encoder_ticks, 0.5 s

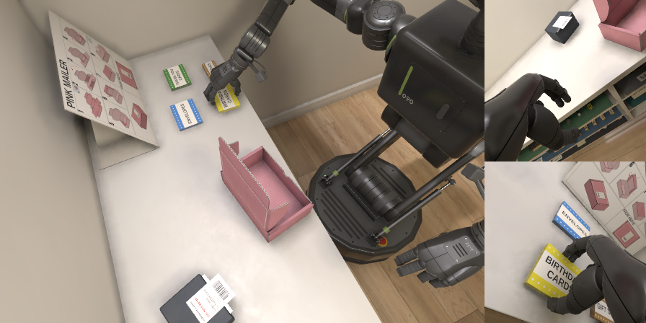R joints 81 89 -79 121 52 -64 50, 447 -439 20, -2 -14 -99, 98 -19 0, 70, tips 15 4 124, 23 89 125, 7 89 125, -9 40 59, -21 40 54. L joints 73 76 -39 139 77 -86 47, 389 260 144, 0 0 -100, -98 20 0, 43, tips 15 -18 124, 23 -76 125, 7 -76 125, -10 -40 66, -22 -39 59. Torso joints 182. Base. Camera 731 202 781, -23 -45 -86, -85 52 -5
2973,3062,1146,3429,2641,1325,2622,70,15,4,124,23,89,125,7,89,125,-9,40,59,-21,40,54,2875,2914,1604,3631,2925,1068,2584,43,15,-18,124,23,-76,125,7,-76,125,-10,-40,66,-22,-39,59,182,0,0,2048

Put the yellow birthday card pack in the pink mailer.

3028,2991,1225,3519,2693,1153,2665,55,16,18,124,23,82,125,7,82,125,-10,42,57,-21,41,51,2875,2913,1604,3631,2926,1067,2584,43,15,-18,124,23,-76,125,6,-76,125,-10,-40,66,-21,-39,60,183,0,0,2048
